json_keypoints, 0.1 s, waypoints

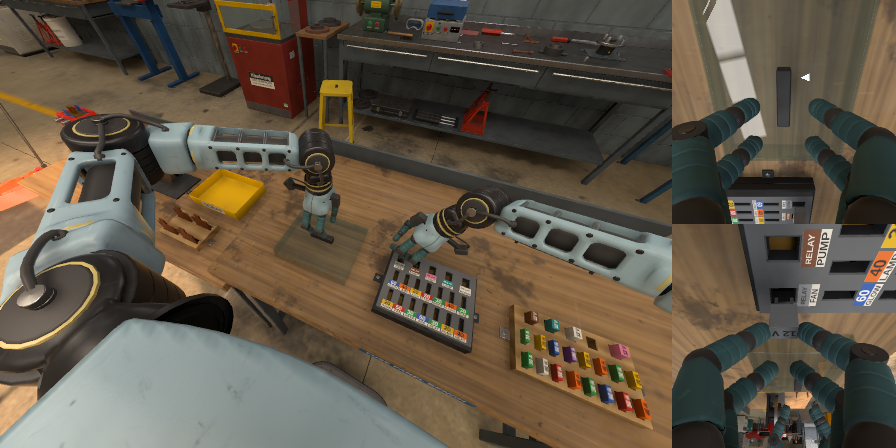R 468 35 97, -3 46 -89, -100 -7 0, 19, tips 19 -18 131, 19 18 131, -19 13 130, -19 -13 130. L 424 242 113, 0 0 -100, 100 6 0, 38, tips 19 27 131, 19 -27 131, -19 -27 131, -19 27 131. Base. Camera 120 37 586, 54 29 -79, 47 -88 0
{"right": {"points": [471.9, -19.9, 203.8, 487.8, 36.1, 97.0, 448.6, 33.4, 97.0], "thumb": [18.5, -17.6, 131.1], "index": [18.6, 17.9, 131.0], "middle": [-18.6, 12.8, 129.7], "ring": [-18.6, -12.8, 129.7]}, "left": {"points": [423.7, 242.0, 232.7, 453.1, 243.5, 112.8, 395.2, 239.9, 112.6], "thumb": [18.6, 27.2, 131.1], "index": [18.6, -27.0, 131.3], "middle": [-18.6, -27.0, 131.3], "ring": [-18.6, 27.1, 131.3]}, "base": [0.0, 0.0, 0.000]}

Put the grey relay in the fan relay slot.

{"right": {"points": [473.0, -20.3, 185.2, 481.2, 35.0, 78.3, 456.9, 33.6, 78.5], "thumb": [18.5, -15.1, 130.2], "index": [18.6, 14.1, 130.0], "middle": [-18.6, 14.8, 130.2], "ring": [-18.6, -14.8, 130.2]}, "left": {"points": [424.4, 241.5, 232.4, 453.7, 243.2, 112.5, 396.0, 239.6, 112.3], "thumb": [18.6, 27.0, 130.3], "index": [18.6, -27.3, 131.5], "middle": [-18.6, -27.3, 131.5], "ring": [-18.6, 27.4, 131.4]}, "base": [-0.2, -0.2, 0.000]}
